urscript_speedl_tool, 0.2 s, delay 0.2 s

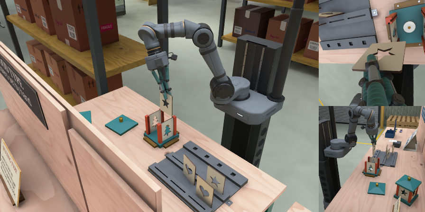R 21 640 1075, 27 91 -33, -89 36 28, 9. Base. Camera 914, -1 54 84, 100 3 0

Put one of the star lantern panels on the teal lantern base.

speedl(in_tool([-0.096, 0.049, 0.060, 0.00, 0.00, 0.00]), a=5)
rq_move(255)
set_base([0.000, 0.000, 0.00])
